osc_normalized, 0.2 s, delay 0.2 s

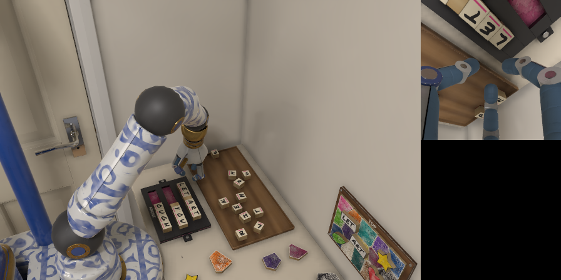R 372 309 66, -5 20 -98, -36 91 21, 31, tips 0 -24 147, 21 12 146, -20 12 146. Camera 203 -620 934, 19 76 -62, 97 -25 -1

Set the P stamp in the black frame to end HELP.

[0.209, 0.231, -0.020, 0.127, 0.252, -0.551, 0.54, 0.000, 0.000, 0.000, 0.000, 0.000, 0.000, 0.000, 0.000, 0.000]
